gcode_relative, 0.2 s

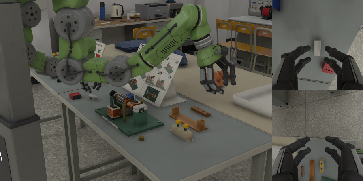R 373 -614 1122, 25 -35 -90, -94 15 -32, 41, tips 19 -29 147, 18 29 147, -18 29 147, -18 -29 147. L 475 291 865, 0 0 -100, -100 -1 0, 38, tips 18 27 147, 18 -27 146, -18 -27 147, -18 27 146. Base. Camera -551 -1173 1488, 64 69 -34, 72 -69 -2

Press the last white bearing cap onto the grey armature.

T1 G91 G1 X0.0 Y0.0 Z0.0 A0.0 B0.0 C0.0 S41.6
T2 G91 G1 X1.1 Y0.2 Z-16.3 A0.0 B0.0 C0.0 S38.0
